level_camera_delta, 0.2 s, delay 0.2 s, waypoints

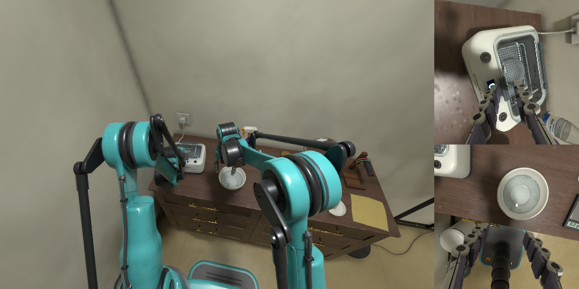R 37 747 483, 0 100 0, 98 0 -19, 60. L -177 823 616, 5 82 56, 8 -57 82, 24. Camera 968, 0 76 65, 100 0 0

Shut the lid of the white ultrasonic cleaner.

R501500500500500500500 L499495495500500500500
